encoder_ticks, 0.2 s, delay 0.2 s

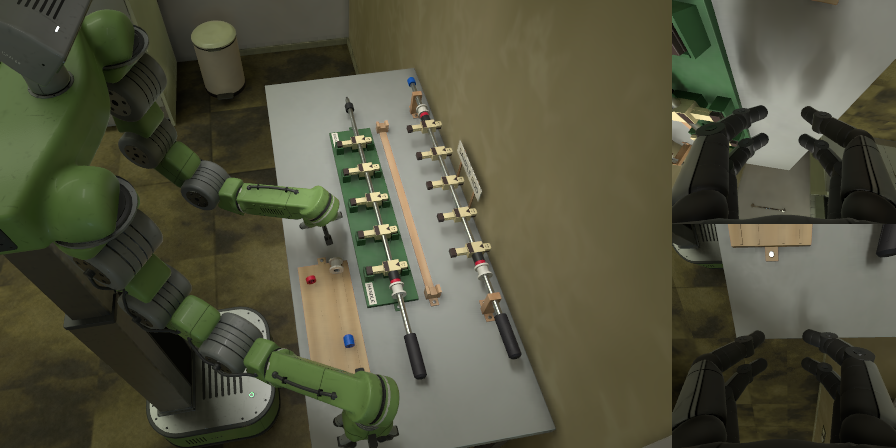R joints 36 7 46 62 115 155 77, 460 -469 137, 0 2 -100, 100 1 0, 41, tips 19 -29 146, 18 29 147, -18 29 146, -18 -29 146. L joints -29 -6 38 73 84 153 140, 452 129 72, 5 51 -86, -99 -10 -11, 37, tips 19 26 146, 18 -26 147, -18 -26 147, -18 26 147. Torso joints 798. Base. Camera 373 -697 1231, 9 56 -82, 99 -17 -1
2459,2125,2569,2758,3352,3815,2930,41,19,-29,146,18,29,147,-18,29,146,-18,-29,146,1723,1982,2484,2874,3006,3792,3646,37,19,26,146,18,-26,147,-18,-26,147,-18,26,147,798,0,0,2048

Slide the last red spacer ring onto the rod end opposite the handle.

2459,2125,2570,2758,3352,3816,2929,42,18,-28,146,18,29,146,-18,29,146,-18,-29,146,1572,2054,2596,2608,2968,3933,3713,37,19,26,146,18,-26,147,-18,-27,147,-18,27,147,798,0,0,2048
